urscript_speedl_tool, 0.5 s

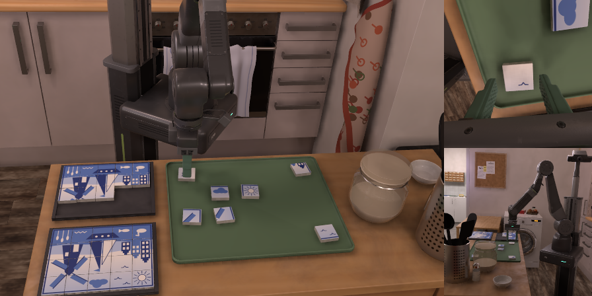R -42 782 962, 0 100 0, 3 0 -100, 54. Base. Camera 825, 3 60 80, 100 -6 0

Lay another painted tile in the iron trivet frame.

speedl(in_tool([-0.001, 0.002, 0.029, 0.00, 0.00, 0.00]), a=5)
rq_move(130)
set_base([0.000, 0.000, 0.000])
